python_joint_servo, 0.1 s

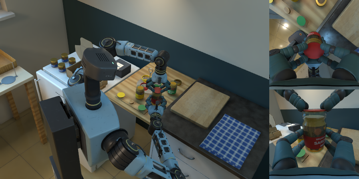R joints 45 30 -75 111 -28 -20 168, 482 120 163, 57 82 0, 82 -57 0, 50, tips 19 -32 130, 19 34 131, -19 34 131, -19 -32 131. L joints 113 34 -100 92 -71 92 23, 486 124 222, 0 0 -100, 82 -57 0, 26, tips 19 21 109, 19 -21 109, -19 -23 110, -19 23 110. Torso joints 706. Base. Camera -224 -750 1158, 41 65 -64, 86 -50 5
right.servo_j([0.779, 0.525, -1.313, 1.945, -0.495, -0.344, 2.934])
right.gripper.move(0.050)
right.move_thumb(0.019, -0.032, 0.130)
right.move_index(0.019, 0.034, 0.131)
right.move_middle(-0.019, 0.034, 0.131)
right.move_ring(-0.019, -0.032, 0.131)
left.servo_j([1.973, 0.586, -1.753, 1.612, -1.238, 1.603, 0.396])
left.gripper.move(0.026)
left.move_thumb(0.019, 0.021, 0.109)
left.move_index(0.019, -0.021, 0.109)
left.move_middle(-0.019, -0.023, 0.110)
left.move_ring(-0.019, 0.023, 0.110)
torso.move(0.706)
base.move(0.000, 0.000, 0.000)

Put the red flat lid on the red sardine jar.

right.servo_j([0.779, 0.526, -1.312, 1.947, -0.495, -0.344, 2.933])
right.gripper.move(0.035)
right.move_thumb(0.019, 0.007, 0.113)
right.move_index(0.019, -0.024, 0.093)
right.move_middle(-0.019, -0.024, 0.093)
right.move_ring(-0.019, 0.023, 0.096)
left.servo_j([1.972, 0.587, -1.753, 1.613, -1.239, 1.602, 0.397])
left.gripper.move(0.061)
left.move_thumb(0.019, 0.045, 0.129)
left.move_index(0.019, -0.047, 0.131)
left.move_middle(-0.019, -0.048, 0.131)
left.move_ring(-0.019, 0.047, 0.131)
